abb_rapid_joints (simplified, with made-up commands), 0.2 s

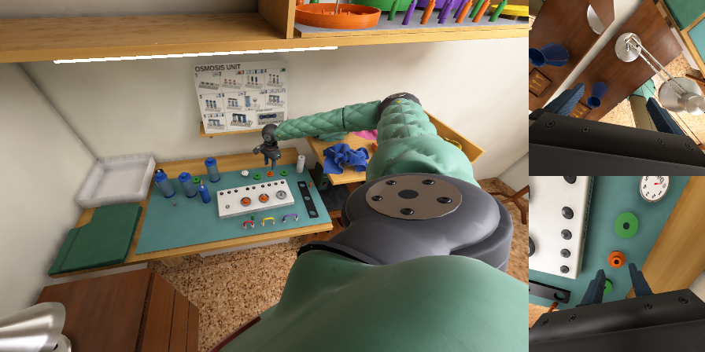R joints 60 72 -88 91 -101 63 -69, 678 -618 86, 0 0 -100, 100 1 0, 42. L joints 26 106 -20 134 104 -85 37, 470 494 514, 0 0 -100, 0 -100 0, 110. Torso joints 917. Base. Head -43 46. Camera 118 -55 836, 50 -47 -73, -68 -73 0
T_ROB_R: MoveAbsJ [59.9,72.1,-88.1,91.2,-100.6,63.4,-69.0], v10, fine, tool0;
T_ROB_R: g_MoveTo 41.5;
T_ROB_L: MoveAbsJ [25.9,105.5,-20.4,133.9,104.4,-84.6,37.3], v10, fine, tool0;
T_ROB_L: g_MoveTo 110.0;
Set_torso [916.8];
Set_base [0.0,0.0,0.0];
Set_head [-42.8,46.3];

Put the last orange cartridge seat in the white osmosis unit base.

T_ROB_R: MoveAbsJ [59.7,71.9,-88.1,90.9,-100.7,63.1,-69.0], v20, fine, tool0;
Set_head [-42.7,46.3];
